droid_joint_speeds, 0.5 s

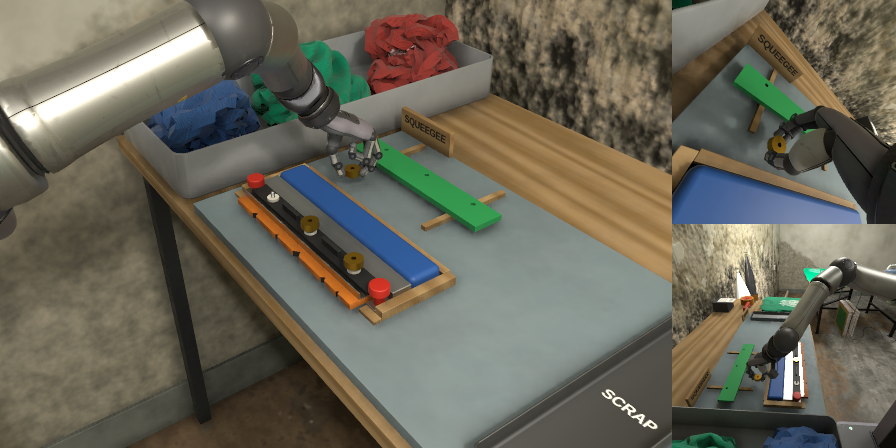R joints 109 6 46 77 78 54 -82, 607 7 50, -1 1 -100, 95 -32 -1, 19, tips 13 23 104, 19 55 105, 6 55 104, -8 35 47. Torso joints 748. Base. Camera 85 -756 582, 44 69 -57, 83 -55 -3

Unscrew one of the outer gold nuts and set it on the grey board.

[-0.04, -0.02, -0.02, -0.03, -0.02, -0.02, 0.02, 0.74, -0.001, -0.027, 0.007, 0.002, 0.015, 0.003, 0.001, 0.013, 0.004, 0.000, 0.000, -0.001, 0.000, 0.000, 0.000, 0.000]
